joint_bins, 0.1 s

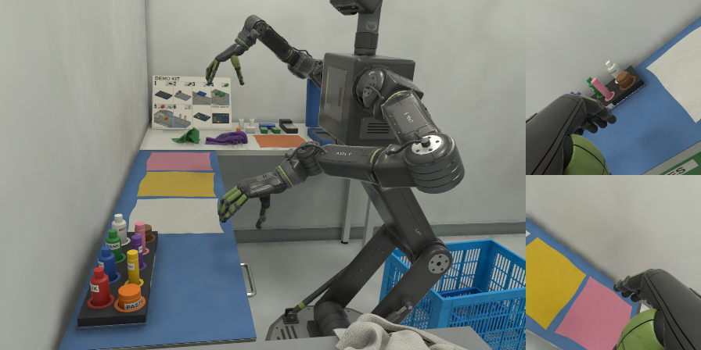R joints 44 88 -12 123 86 -87 33, 383 -379 1140, 0 0 -100, 100 0 0, 96, tips 15 -12 123, 21 106 124, 4 106 125, -13 107 122, -28 104 102. L joints 18 76 -51 138 2 -60 80, 395 268 888, 29 1 -96, -96 0 -29, 77, tips 15 -2 125, 21 -93 126, 4 -95 125, -12 -95 122, -28 -95 107. Torso joints 433. Base. Camera 526 1208 1321, -17 -93 -32, -98 17 5

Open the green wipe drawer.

128 128 128 128 128 128 128 255 128 128 128 128 128 128 128 128 128 128 128 128 128 128 128 120 128 125 129 113 127 136 159 128 123 128 128 133 128 128 133 128 128 131 128 128 133 128 128 128 128 128
